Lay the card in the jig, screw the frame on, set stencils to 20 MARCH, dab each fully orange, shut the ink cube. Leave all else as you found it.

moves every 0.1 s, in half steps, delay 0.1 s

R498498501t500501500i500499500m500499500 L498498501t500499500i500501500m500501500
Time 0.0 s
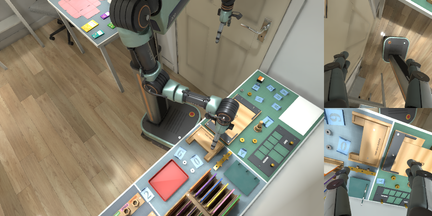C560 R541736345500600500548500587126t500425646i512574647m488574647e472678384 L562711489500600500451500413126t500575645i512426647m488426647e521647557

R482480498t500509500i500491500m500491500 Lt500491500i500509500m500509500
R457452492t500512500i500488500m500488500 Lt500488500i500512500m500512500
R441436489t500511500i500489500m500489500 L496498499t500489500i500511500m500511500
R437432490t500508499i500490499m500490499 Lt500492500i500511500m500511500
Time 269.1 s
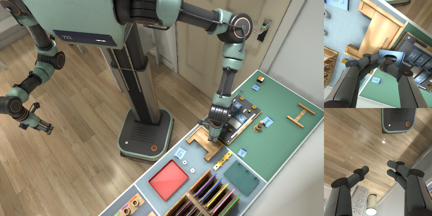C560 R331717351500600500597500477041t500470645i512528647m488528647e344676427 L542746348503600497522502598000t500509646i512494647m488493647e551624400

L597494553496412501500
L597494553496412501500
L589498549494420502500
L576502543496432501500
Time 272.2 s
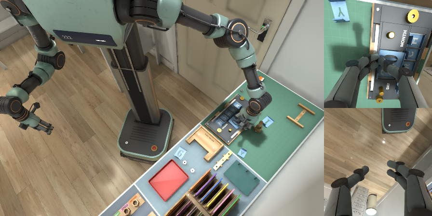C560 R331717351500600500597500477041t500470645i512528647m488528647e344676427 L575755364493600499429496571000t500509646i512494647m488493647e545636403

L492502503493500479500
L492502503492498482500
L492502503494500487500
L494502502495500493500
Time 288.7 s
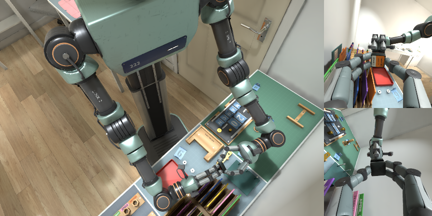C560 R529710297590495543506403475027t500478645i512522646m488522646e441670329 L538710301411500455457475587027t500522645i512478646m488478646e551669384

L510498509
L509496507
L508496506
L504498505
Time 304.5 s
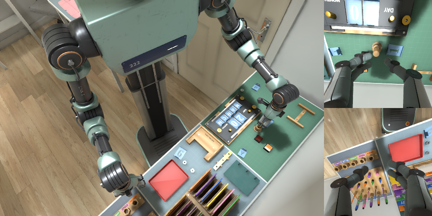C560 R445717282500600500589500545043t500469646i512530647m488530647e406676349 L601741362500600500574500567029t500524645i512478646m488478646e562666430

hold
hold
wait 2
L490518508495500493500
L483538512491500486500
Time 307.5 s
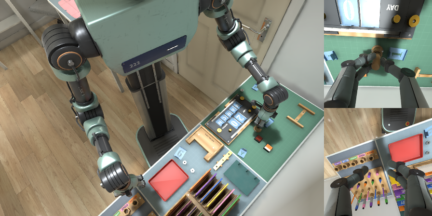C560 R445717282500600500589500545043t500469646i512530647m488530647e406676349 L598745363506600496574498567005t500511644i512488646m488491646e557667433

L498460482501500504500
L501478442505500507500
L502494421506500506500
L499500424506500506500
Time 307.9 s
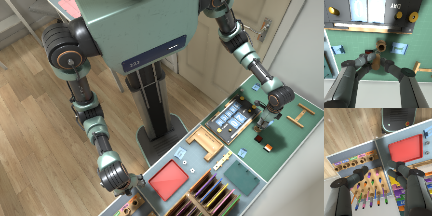C560 R445717282500600500589500545043t500469646i512530647m488530647e406676349 L599742353503600498574499567005t500511644i512488646m488491646e558670422

L498500452
L498498482501500502500
L499496503
hold
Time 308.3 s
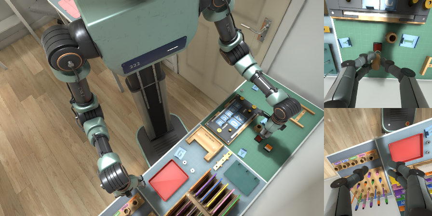C560 R445717282500600500589500545043t500469646i512530647m488530647e406676349 L599742347500600500574500567005t500511644i512488646m488491646e557671414

hold
hold
hold
L499498498
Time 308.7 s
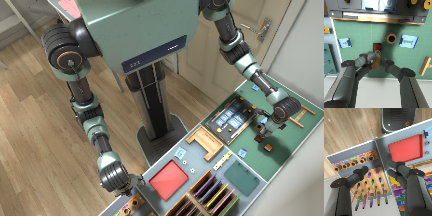C560 R445717282500600500589500545043t500469646i512530647m488530647e406676349 L599742347500600500574500567005t500511644i512488646m488491646e557671414

hold
hold
hold
hold
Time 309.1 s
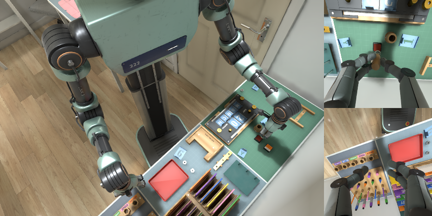C560 R445717282500600500589500545043t500469646i512530647m488530647e406676349 L599742347500600500574500567005t500511644i512488646m488491646e557671414

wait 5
L499498503
hold
L499498503
hold
hold
L493520509495500504500
L489538517491500505500
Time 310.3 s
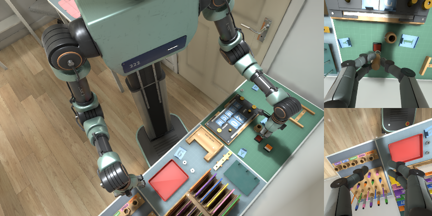C560 R445717282500600500589500545043t500469646i512530647m488530647e406676349 L598744347499600499574501567005t500511644i512488646m488491646e557671415

L492534513493498505500
L498520505
hold
L498502501
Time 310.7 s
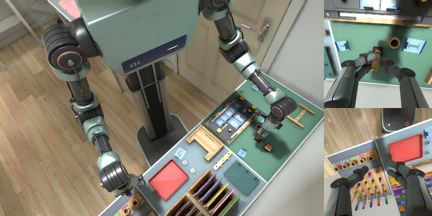C560 R445717282500600500589500545043t500469646i512530647m488530647e406676349 L597748349497600495574505567005t500511644i512488646m488491646e557671416

hold
hold
hold
L499494503
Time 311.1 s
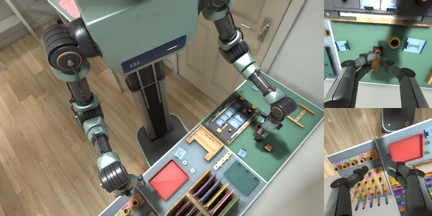C560 R445717282500600500589500545043t500469646i512530647m488530647e406676349 L597748349497600496574505567005t500511644i512488646m488491646e557671416

L497482503498502501500
L495456510
L489440523500500500500
L474450547
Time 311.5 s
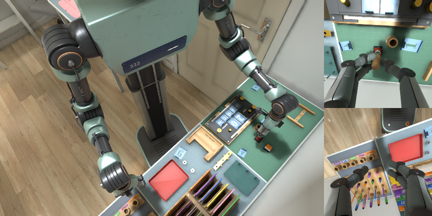C560 R445717282500600500589500545043t500469646i512530647m488530647e406676349 L596741351497600495574505567005t500511644i512488646m488491646e559669422

L460476569
L456492581
L456498581
L457502578
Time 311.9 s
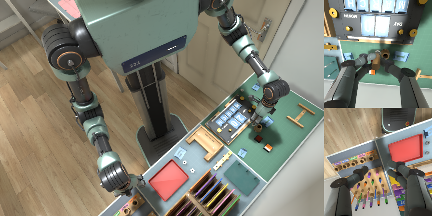C560 R445717282500600500589500545043t500469646i512530647m488530647e406676349 L588738367497600495574505567005t500511644i512488646m488491646e559663442

L462506568
L473518550
L484526527
L493520511
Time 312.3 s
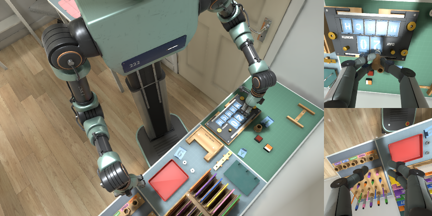C560 R445717282500600500589500545043t500469646i512530647m488530647e406676349 L582741378497600495574506567005t500511644i512488646m488491646e558658452

hold
hold
L499498503t500486494i500515494
hold
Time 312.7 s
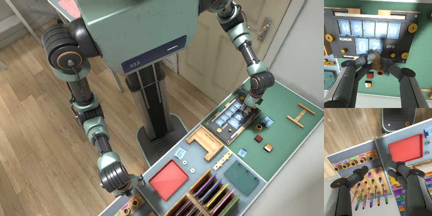C560 R445717282500600500589500545043t500469646i512530647m488530647e406676349 L582743378497600495574506567005t500511645i512488646m488491646e557658452

hold
hold
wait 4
L502512495502500499500
L506526492506502498500
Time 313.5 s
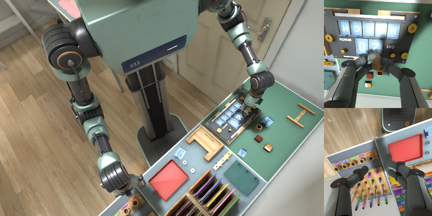C560 R445717282500600500589500545043t500469646i512530647m488530647e406676349 L582743378497600495574505567005t500512645i512488646m488491646e556660450

L502526493
L497520499
L498510501
L498504505
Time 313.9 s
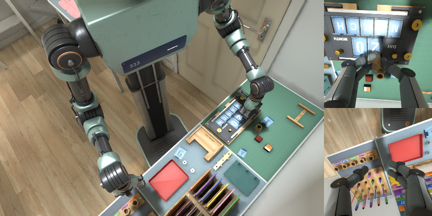C560 R445717282500600500589500545043t500469646i512530647m488530647e406676349 L582748377498600498575503566004t500512645i512488646m488491646e553663447

L499496504m500510496
L499490503
L495490491
L490494484
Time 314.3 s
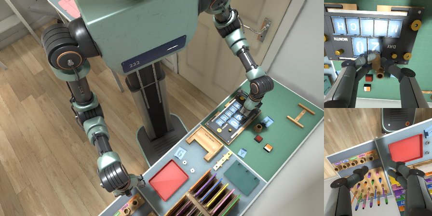C560 R445717282500600500589500545043t500469646i512530647m488530647e406676349 L582747377498600498575503566005t500512645i512488646m488491646e553663447

L492502488
L495512498
hold
hold
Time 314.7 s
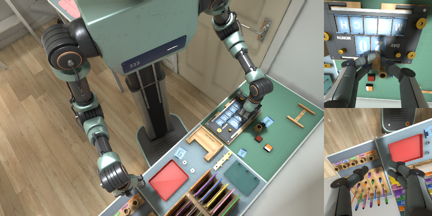C560 R445717282500600500589499545043t500469646i512530647m488530647e406676349 L581747374498600498575503566005t500512645i512488646m488491646e552665445

L499504504
L499502503
L499496503
L497490503
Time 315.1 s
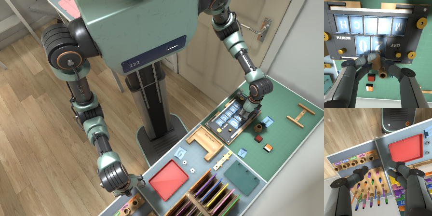C560 R445717282500600500589500545043t500469646i512530647m488530647e406676349 L581747374498600498575503566005t500512645i512488646m488491646e552665445

L490490501
L484494501
L486504503
L492512503
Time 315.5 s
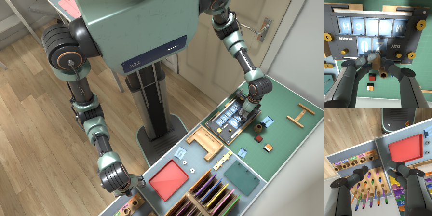C560 R445717282500600500589500545043t500469646i512530647m488530647e406676349 L579746375498600498575503566005t500512645i512488646m488491646e550665446

hold
L499504503
hold
hold
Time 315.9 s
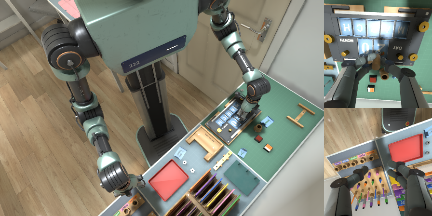C560 R445717282501600500589500545043t500469646i512530647m488530647e406676349 L579748374498600497575503566005t500512645i512488646m488491646e550665445

hold
L499502503
L501496502
L499490504
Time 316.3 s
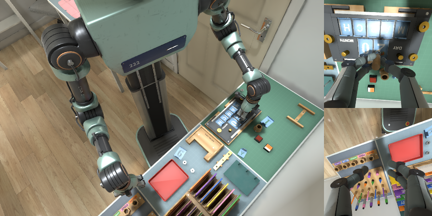C560 R445717282500600500589500545043t500469646i512530647m488530647e406676349 L579747375498600498575503566005t500512645i512488646m488491646e550665446

L497490510
L493494515
L494504513
L498512507
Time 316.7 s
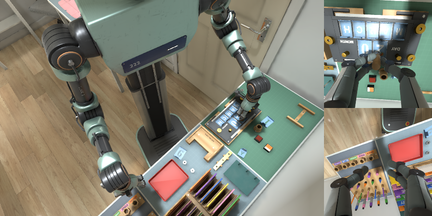C560 R445717282500600500589500545043t500469646i512530647m488530647e406676349 L578746376498600498575503566005t500512645i512488646m488491646e550664448

L499510503
hold
hold
hold
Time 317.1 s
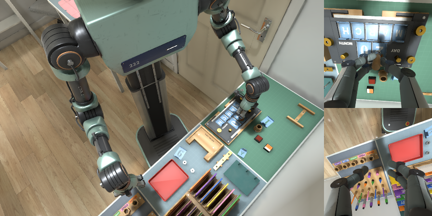C560 R445717282501600500589500545043t500469646i512530647m488530647e406676349 L578747377498600498575503566005t500512645i512488646m488491646e550664448

hold
hold
hold
hold
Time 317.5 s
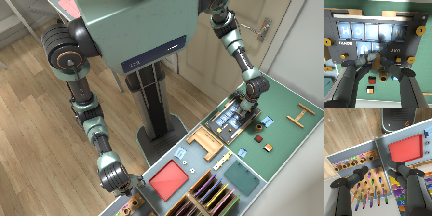C560 R445717282500600500589500545043t500469646i512530647m488530647e406676349 L578747377498600498575503566005t500512645i512488646m488491646e550664448

hold
hold
hold
L498496501
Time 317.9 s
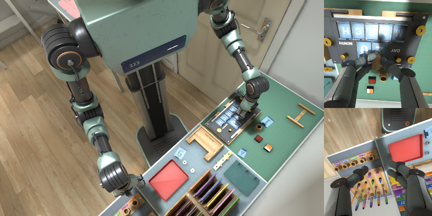C560 R445717282500600500589500545043t500469646i512530647m488530647e406676349 L578748377498600498575503566005t500512645i512488646m488491646e550664448

L500484500
L509458488
L519440474
L533456448i500515493m500509496
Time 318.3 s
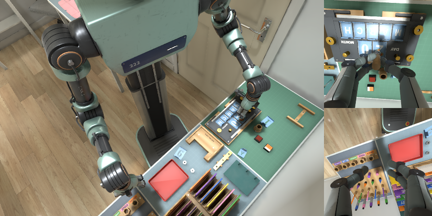C560 R445717282500600500589500545043t500469646i512530647m488530647e406676349 L579742375498600498575503566005t500512645i512488646m488491646e554662448

L548480426
L555494415
L554500418
L548512426
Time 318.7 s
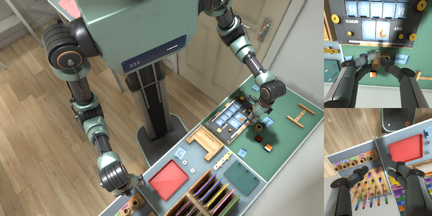C560 R445717282500600500589500545043t500469646i512530647m488530647e406676349 L590738359497600498575503567005t500512645i512488646m488491646e558669429

L540526439
L524540464
L506546487
L498536501
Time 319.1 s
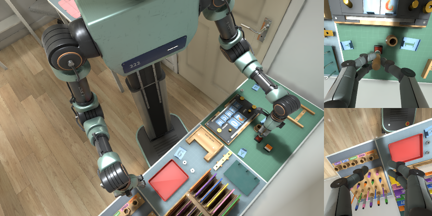C560 R445717282500600500589500545043t500469646i512530647m488530647e406676349 L597745348497600498575503567005t500512645i512488646m488491646e557671415

L499520503
L499508503
hold
L499504503
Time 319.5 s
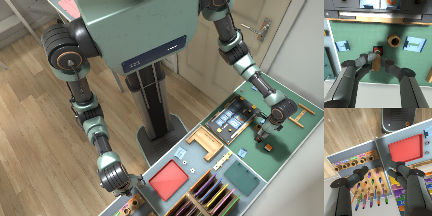C560 R445717282500600500589500545043t500469646i512530647m488530647e406676349 L597748348498600498575503566005t500512645i512489646m488491646e557671414

hold
hold
hold
L496496506
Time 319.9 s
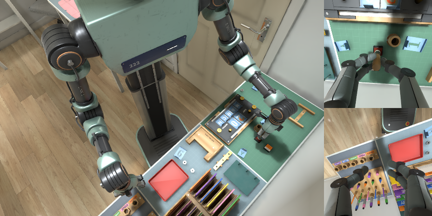C560 R445717282500600500589500545043t500469646i512530647m488530647e406676349 L598748348498600498575503566005t500512645i512489646m488491646e557671414

L494484508497500499500
L490456514497500497500
L482434527
L467450556
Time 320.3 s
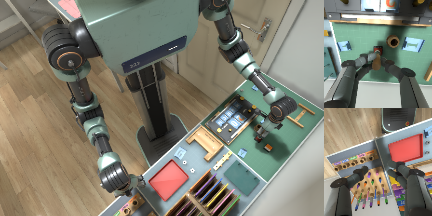C560 R445717282500600500589500545043t500469646i512530647m488530647e406676349 L596743350499600496575503566005t500512645i512489646m488491646e557670422

L452478580
L444494589
L446498587
L447508584
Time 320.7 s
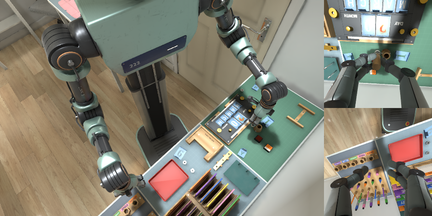C560 R445717282500600500589500545043t500469646i512530647m488530647e406676349 L586738366500600496575503566005t500512645i512489646m488491646e556664444

L454518573
L470534548
L488544521
L496540506
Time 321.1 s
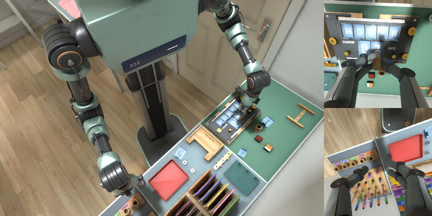C560 R445717282500600500589500545043t500469646i512530647m488530647e406676349 L578743379499600496575503566005t500512645i512489646m488491646e552661452

L498526501
hold
hold
L499496503
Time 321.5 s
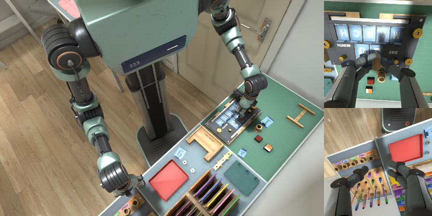C560 R445717282501600500589499545043t500469646i512530647m488530647e406676349 L578748379499600496575503566004t500512645i512489646m488491646e550662451

L499490503
L500490511
L498494520
L497504516
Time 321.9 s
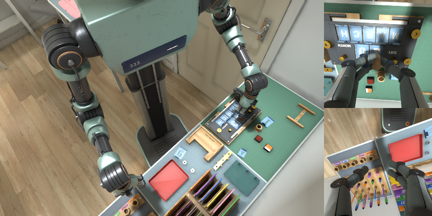C560 R445717282500600500589500545043t500469646i512530647m488530647e406676349 L578746381499600496575503566005t500512645i512489646m488491646e552660453

L496512508
hold
L499504503t500485493i500514494m500508497
hold
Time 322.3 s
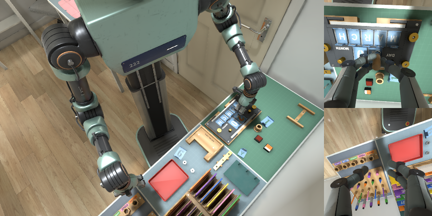C560 R445717282501600500589500545043t500469646i512530647m488530647e406676349 L578748382499600496575503566005t500512645i512489646m488491646e551660453

L501502502
L501496502
L498490501
L492490496
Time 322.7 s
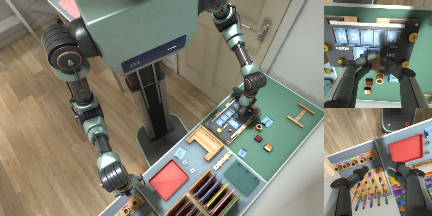C560 R445717282500600500589500545043t500469646i512530647m488530647e406676349 L578747382499600496575503566005t500512645i512489646m488491646e552660454

L487494492
L489504493
L495512498
L498510501
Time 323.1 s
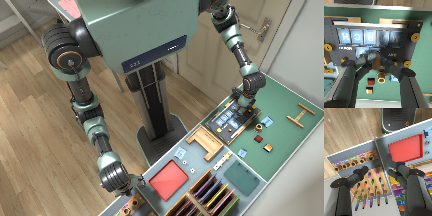C560 R445717282500600500589500545043t500469646i512530647m488530647e406676349 L576747381499600496575503566005t500512645i512489646m488491646e549661452

hold
hold
hold
hold
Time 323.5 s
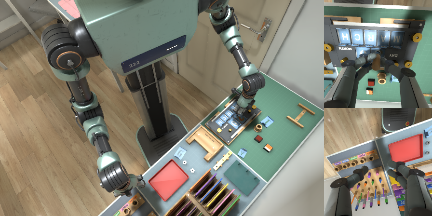C560 R445717282501600500589500545043t500469646i512530647m488530647e406676349 L576748381499600496575503566005t500512645i512489646m488491646e549662452

hold
L499496503
L499490503
L494490496
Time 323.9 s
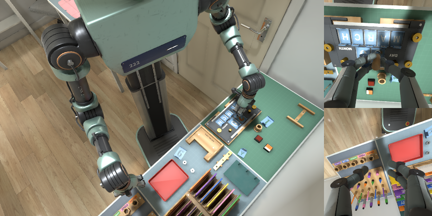C560 R445717282500600500589500545043t500469646i512530647m488530647e406676349 L576747381499600496575503566005t500512645i512488646m488491646e550661453

L488494489
L488504491
L495512498
L498510501
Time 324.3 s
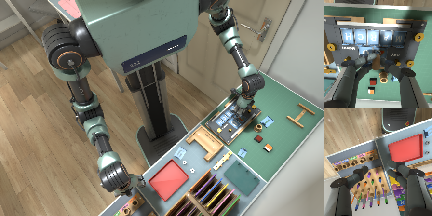C560 R445717282500600500589500545043t500469646i512530647m488530647e406676349 L574747379499600496575503566005t500512645i512488646m488491646e547663451

hold
hold
hold
hold
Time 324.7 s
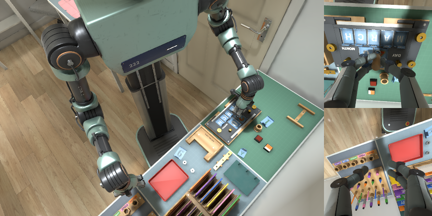C560 R445717282501600500589500545043t500469646i512530647m488530647e406676349 L574748379499600496575503566005t500512645i512488646m488491646e547663451

hold
hold
hold
hold
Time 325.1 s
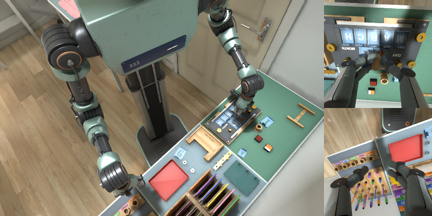C560 R445717282500600500589500545043t500469646i512530647m488530647e406676349 L574748379499600496575503566005t500512645i512488646m488491646e547663451

hold
L499502504
L499496504
L502484499
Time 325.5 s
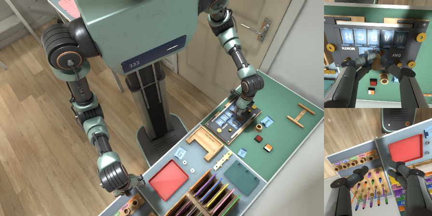C560 R445717282500600500589500545043t500469646i512530647m488530647e406676349 L574747379499600496575503566005t500512645i512488646m488491646e547663451

L511458488
L522440471
L540458446
L556480423
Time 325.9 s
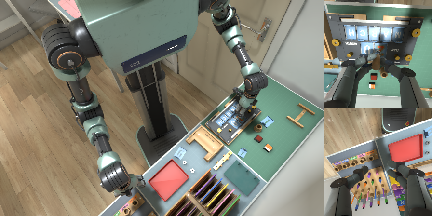C560 R445717282500600500589500545043t500469646i512530647m488530647e406676349 L578739375499600496575503566005t500512645i512488646m488491646e554662448

L561496413
L563500412
L560510418
L550522432
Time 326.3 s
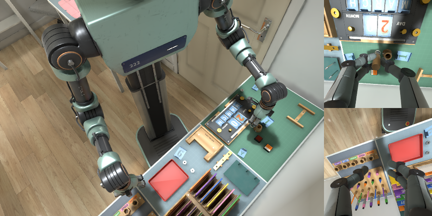C560 R445717282500600500589500545043t500469646i512530647m488530647e406676349 L592739356499600496575503566005t500512645i512488646m488491646e557670426

L529538460
L510548486
L499538503
L498520505
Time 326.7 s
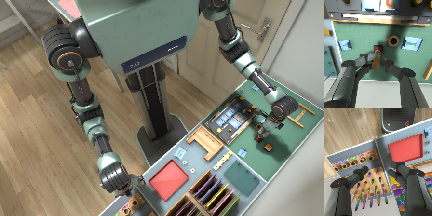C560 R445717282500600500589500545043t500469646i512530647m488530647e406676349 L597747348498600497575503566005t500512645i512488646m488491646e556671416

L499508503
hold
hold
hold
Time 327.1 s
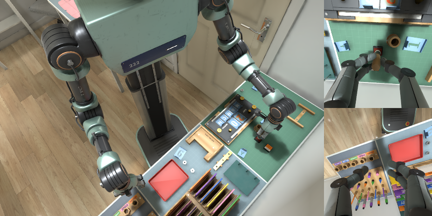C560 R445717282501600500589499545043t500469646i512530647m488530647e406676349 L597749348499600496575503566005t500512645i512488646m488491646e556671415

hold
hold
L498496505498500501500
L496484508496500501500
